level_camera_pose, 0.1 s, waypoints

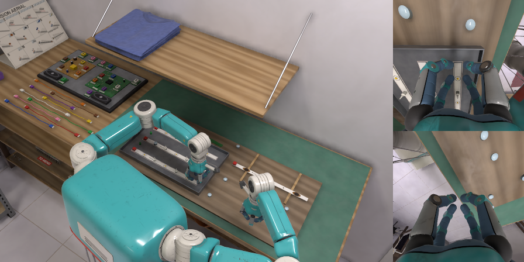R 237 1169 700, 0 100 0, 96 0 -29, 15, tips 0 -14 123, 14 0 123, 0 14 123, -14 0 123. L 37 1235 935, -1 100 0, 23 0 -97, 29, tips 0 21 123, 21 0 123, 0 -21 123, -21 0 123. Base. Camera 2116, 2 71 70, 100 -3 0
R559792425500600500596500471015t500500500i500500500m500500500r500500500 L509809484499600500523500403029t500500500i500500500m500500500r500500500 B500500500

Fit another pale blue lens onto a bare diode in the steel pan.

R559792425500600500596500472014m500499500r501500500 L519809472500600499523499403029i499500499 B500500499
